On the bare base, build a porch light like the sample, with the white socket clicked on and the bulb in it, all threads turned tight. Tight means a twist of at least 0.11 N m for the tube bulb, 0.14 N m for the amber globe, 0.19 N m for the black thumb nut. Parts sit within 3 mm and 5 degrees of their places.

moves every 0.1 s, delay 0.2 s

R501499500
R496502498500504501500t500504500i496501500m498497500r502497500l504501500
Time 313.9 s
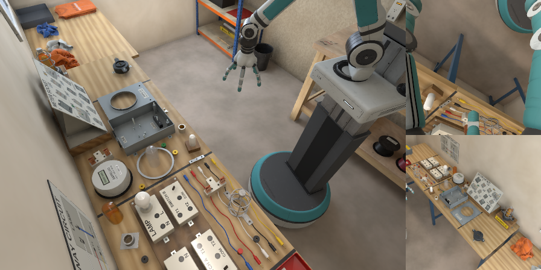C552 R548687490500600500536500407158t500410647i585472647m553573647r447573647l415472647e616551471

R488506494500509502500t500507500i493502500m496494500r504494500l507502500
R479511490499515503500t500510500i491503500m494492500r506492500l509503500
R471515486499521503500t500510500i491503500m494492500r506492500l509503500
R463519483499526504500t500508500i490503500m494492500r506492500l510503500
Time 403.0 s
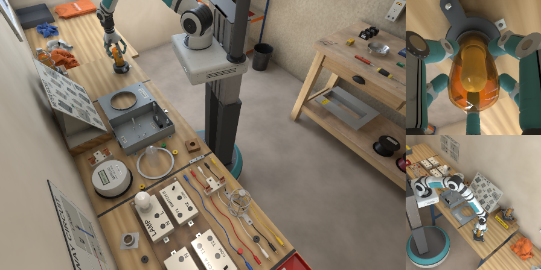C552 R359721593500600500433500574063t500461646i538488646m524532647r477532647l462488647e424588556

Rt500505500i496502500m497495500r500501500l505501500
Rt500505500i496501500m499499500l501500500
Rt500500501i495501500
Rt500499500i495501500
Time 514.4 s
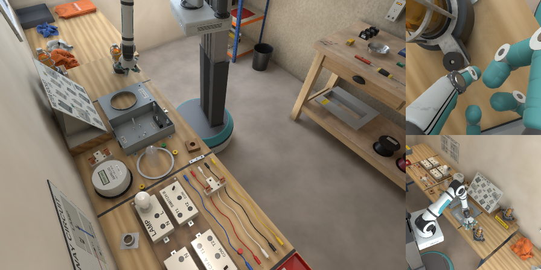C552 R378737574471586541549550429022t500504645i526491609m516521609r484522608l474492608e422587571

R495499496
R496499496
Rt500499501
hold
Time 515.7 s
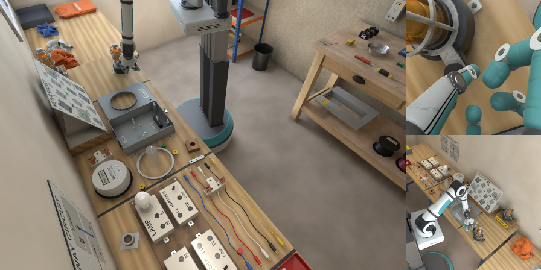C552 R376737579472587541549550429020t500500647i526491609m516521609r484522608l474492608e420586574

R492499493
R490499490
R490499485t500498501
R490498482t500499500
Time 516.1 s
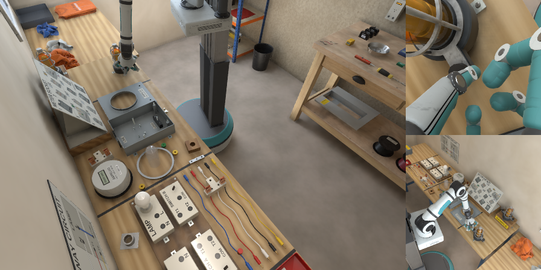C552 R375737578473586542549550429020t500501646i526491609m516521609r484522608l474492608e420588573

R489498484
hold
hold
R486497484t500506497
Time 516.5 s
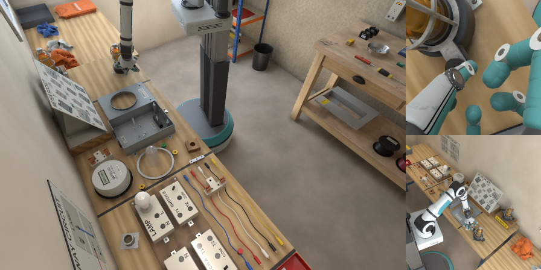C552 R376737577474586543548551428023t500494649i526491609m516521609r484522608l474492608e420589572

R486497481t500507496
R485497479
R484497479t500509495
hold
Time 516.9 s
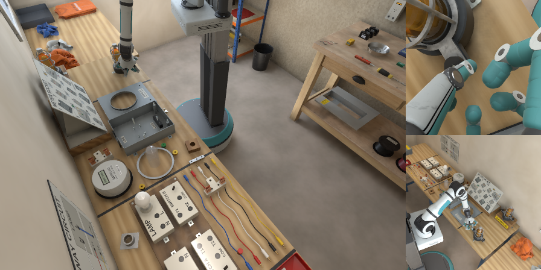C552 R376738575474586544547551428024t500493650i526491609m516521609r484522608l474492608e420589571

Rt500509495
Rt500504498
Rt500499501
hold
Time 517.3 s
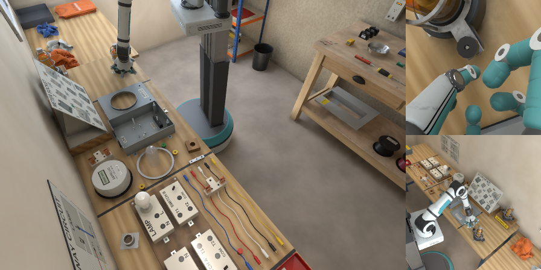C552 R372737570472586542548550428021t500502645i526491609m516521609r484522608l474492608e421589570

Rt500498502
hold
R501499502
R502498503
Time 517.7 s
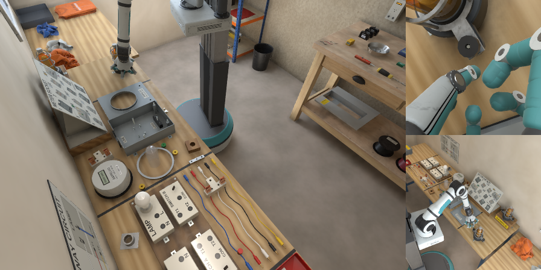C552 R372737570472587541549550429020t500500647i526491609m516521609r484522608l474492608e421589570

hold
hold
hold
R503499501
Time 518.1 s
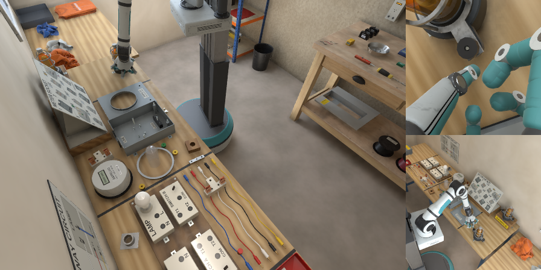C552 R373737570472587541549550429020t500500647i526491609m516521609r484522608l474492608e421588571

R506499502
R509499504
R510499506
R510499508
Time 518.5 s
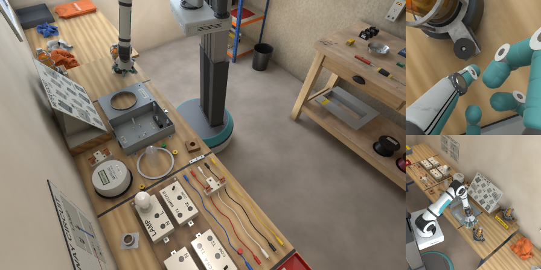C552 R374737571472587541549550429020t500500647i526491609m516521609r484522608l474492608e422588570

R509500510
R506500513
R503499515
R499499514
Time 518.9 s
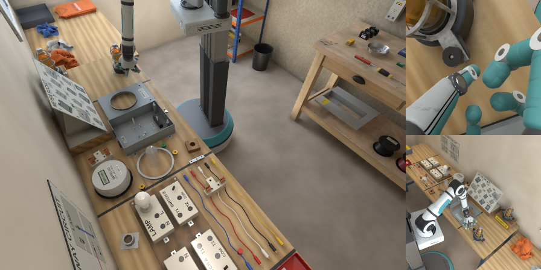C552 R378737575471587541549550429020t500500647i526491609m516521609r484522608l474492608e422586571

R497499512
R495499508
R494499503
R493499498
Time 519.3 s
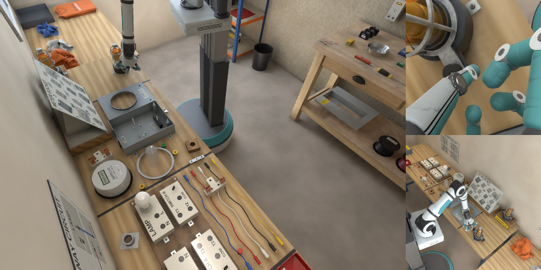C552 R377737579472587541549550429020t500500647i526491609m516521609r484522608l474492608e421586573

R492499495
R490499492t500499500
R486499487t500499500
R486499483
